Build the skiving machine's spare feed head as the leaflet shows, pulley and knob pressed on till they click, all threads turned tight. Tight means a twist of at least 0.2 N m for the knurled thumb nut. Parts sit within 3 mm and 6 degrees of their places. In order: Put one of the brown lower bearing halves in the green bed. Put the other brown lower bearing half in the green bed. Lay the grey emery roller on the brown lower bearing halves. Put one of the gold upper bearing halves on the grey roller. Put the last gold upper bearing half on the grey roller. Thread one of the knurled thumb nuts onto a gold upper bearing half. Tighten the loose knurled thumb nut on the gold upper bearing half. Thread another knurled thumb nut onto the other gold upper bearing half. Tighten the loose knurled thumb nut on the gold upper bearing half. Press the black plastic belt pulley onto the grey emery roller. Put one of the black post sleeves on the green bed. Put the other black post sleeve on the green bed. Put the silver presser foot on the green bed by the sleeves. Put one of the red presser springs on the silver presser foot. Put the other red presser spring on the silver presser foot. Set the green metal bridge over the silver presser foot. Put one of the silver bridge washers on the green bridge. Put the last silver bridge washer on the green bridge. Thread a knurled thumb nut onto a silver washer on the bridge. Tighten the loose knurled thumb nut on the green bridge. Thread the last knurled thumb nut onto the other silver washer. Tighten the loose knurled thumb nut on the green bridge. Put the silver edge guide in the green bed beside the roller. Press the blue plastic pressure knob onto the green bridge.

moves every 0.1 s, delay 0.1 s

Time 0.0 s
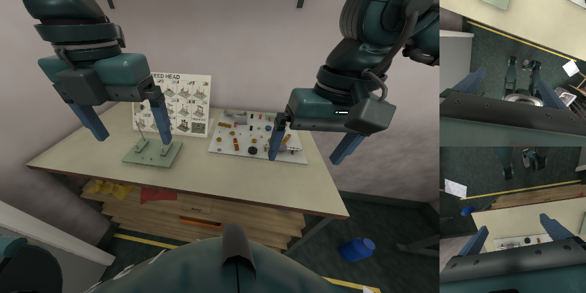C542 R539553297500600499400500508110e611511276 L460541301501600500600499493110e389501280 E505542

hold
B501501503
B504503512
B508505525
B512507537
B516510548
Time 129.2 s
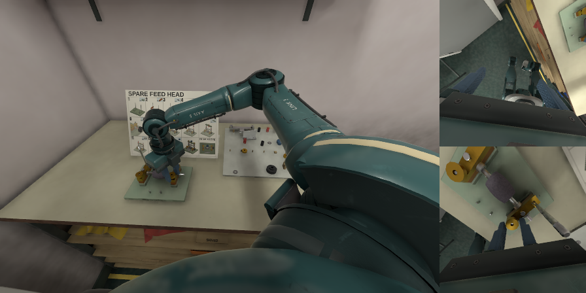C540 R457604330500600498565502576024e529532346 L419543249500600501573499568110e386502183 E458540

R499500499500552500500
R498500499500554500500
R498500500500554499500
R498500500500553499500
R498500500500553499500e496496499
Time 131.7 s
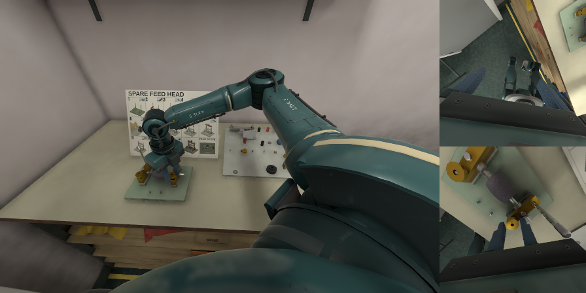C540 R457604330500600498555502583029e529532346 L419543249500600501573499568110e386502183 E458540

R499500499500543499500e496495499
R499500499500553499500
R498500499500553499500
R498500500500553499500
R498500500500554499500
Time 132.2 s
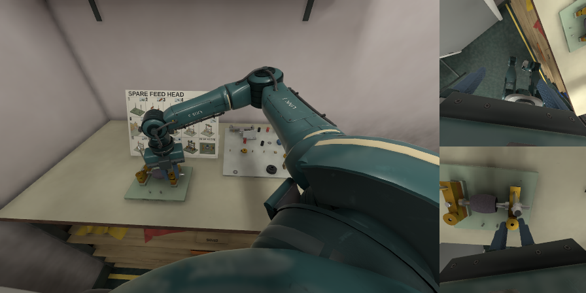C540 R456605330500600498600500505024e528531346 L419543249500600501573499568110e386502183 E458540

R498500501500553499500e497495499
R498500501500554499500
R499500501500554499500
R499500501499550499500
R499500501499530499500
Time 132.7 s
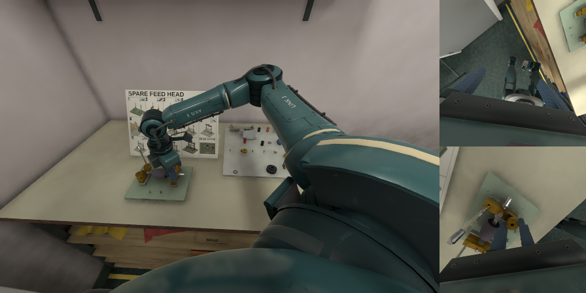C540 R455604330499600499558499419024e527530346 L419543249500600501573499568110e386502183 E458540

R500500500499507499510
R500500500500479500506
R501500499500457500500e501499500
R502500498500448500500
R502500499500446500500
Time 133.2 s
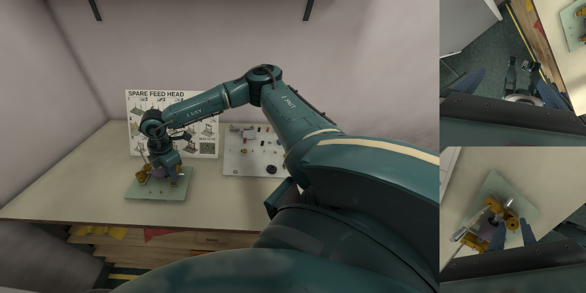C540 R455604330500600498588499452030e527530346 L419543249500600501573499568110e386502183 E458540

R502500500500446500500
R502500500500446501500
R502500500500447501500e501499500
R502500500500447500500
R501500501500446500500
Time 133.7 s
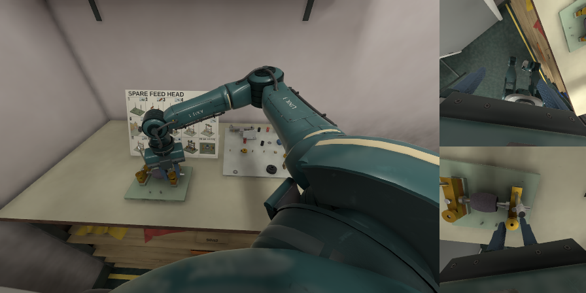C540 R456604330500600498586501550030e528531346 L419543249500600501573499568110e386502183 E458540

R501501501500451501500
R501500501500470501500
R500500500500493500469
R499500500500521500500
R499500499500543500500
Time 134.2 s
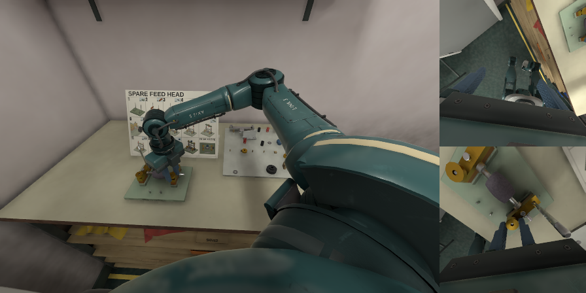C540 R457605330500600498559502580024e529532346 L419543249500600501573499568110e386502183 E458540

R499500499500552499500e497495499
R498500499500554499500
R498500500500554499500
R498500500500553499500
R498500500500553499500
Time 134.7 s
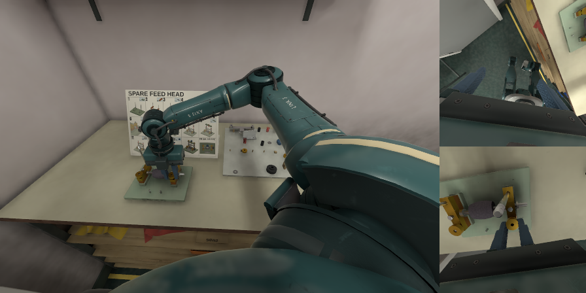C540 R456604330500600498599500484023e528531346 L419543249500600501573499568110e386502183 E458540

R498500501500553499500e496496499
R499500501499553499500
R499500501499549499500
R499500501499530499500
R500500500499507499510
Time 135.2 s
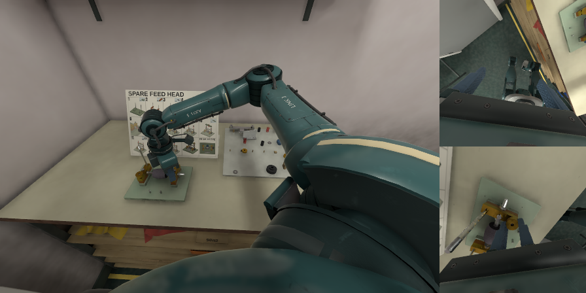C540 R455605330500600498552499415023e527530346 L419543249500600501573499568110e386502183 E458540

R500500500500479500508
R501500499500457500500
R502500498500449500500e500500500
R502500499500447500500
R502500500500446501500
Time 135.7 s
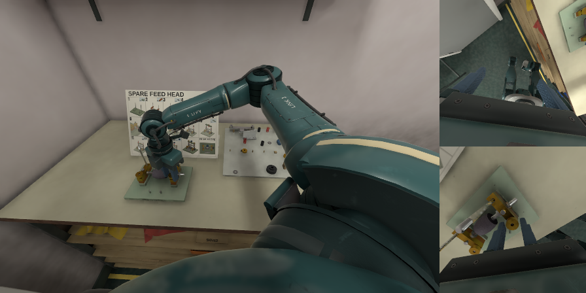C540 R456605330500600498596500472031e527530346 L419543249500600501573499568110e386502183 E458540

R502500500500447501500
R502500500500447500500
R502500500500447500500e501500500
R501500501500446501500
R501500501500451501500
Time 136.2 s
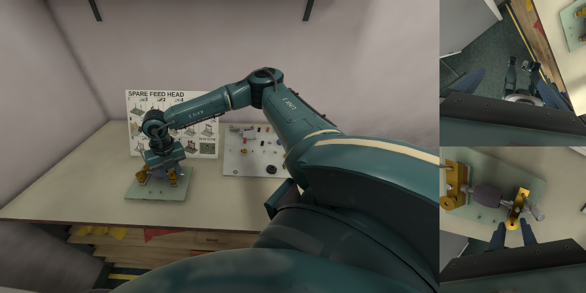C540 R456605330500600498575502567031e529532346 L419543249500600501573499568110e386502183 E458540

R501500501500469500500
R500500501500493500469
R499500499500521500500
R499500499500543500500e497495499
R499500499500553499500
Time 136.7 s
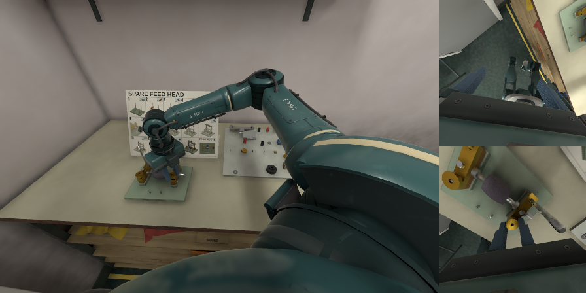C540 R456605330500600498578502562025e529532346 L419543249500600501573499568110e386502183 E458540

R498500499500554499500
R498500500500553499500
R498500500500553499500
R498500500500554499500
R498500501500553499500e496496499
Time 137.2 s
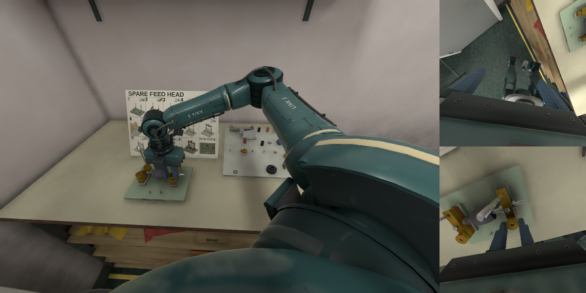C540 R456605330499600498597500475025e528531346 L419543249500600501573499568110e386502183 E458540

R499500501499553499500
R499500501499549499500
R499500501499531499500
R500500500499511499500
R500500500
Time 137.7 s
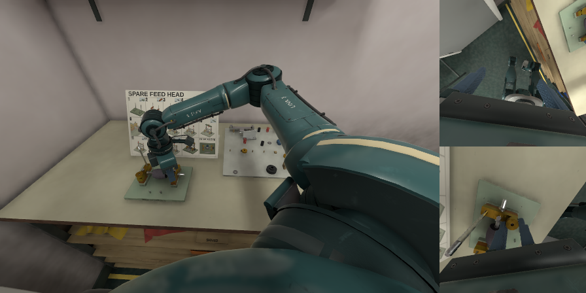C540 R455605330500600499551499414024e527530346 L419543249500600501573499568110e386502183 E458540

hold
hold
R500500499500478500510
R501500499500455500506e500500500
R502500499500447500500
R502500499500446500500
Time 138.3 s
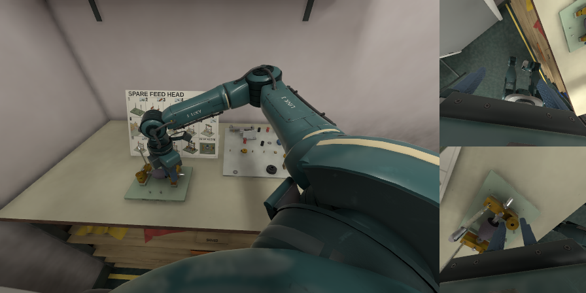C540 R455605330500600499588500452030e527530346 L419543249500600501573499568110e386502183 E458540

R502500499500446500500
R502500500500446500500
R502500500500446501500e502500500
R502500501500447501500
R501500501500447500500
